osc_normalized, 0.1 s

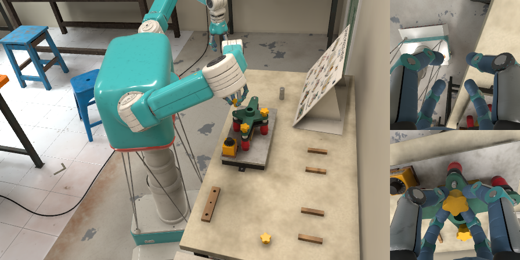R 367 -68 188, 0 -1 -100, 96 27 0, 25, tips 0 -19 124, 21 0 123, 0 20 124, -18 0 123. L 337 324 212, -1 0 -100, 77 63 -1, 41, tips 0 27 123, 27 0 123, 0 -27 123, -27 0 124. Base. Camera 290 -1119 983, -7 75 -66, 99 -2 -13

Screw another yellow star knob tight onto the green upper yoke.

[-0.005, -0.004, -0.027, 0.000, 0.000, 0.000, 0.83, 0.000, 0.000, 0.000, 0.000, 0.000, 0.000, 0.000, 0.000, 0.000, 0.000, 0.000, 0.000, 0.000, 0.000, 0.000, 0.000, 0.000, 0.000, 0.35, 0.000, 0.000, 0.000, 0.000, 0.000, 0.000, 0.000, 0.000, 0.000, 0.000, 0.000, 0.000, 0.000, 0.000, 0.000]
